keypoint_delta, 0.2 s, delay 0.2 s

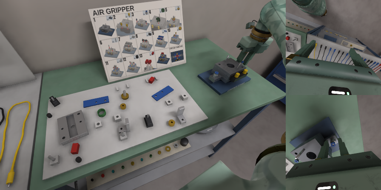R 457 390 542, -2 100 1, 98 1 21, 30. L -447 194 -116, 0 100 0, -88 0 -48, 110. Base. Head -29 49. Camera 1317, 0 75 66, 100 0 0

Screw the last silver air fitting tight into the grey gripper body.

R500501501529500506470499494 L500500500 B500500500
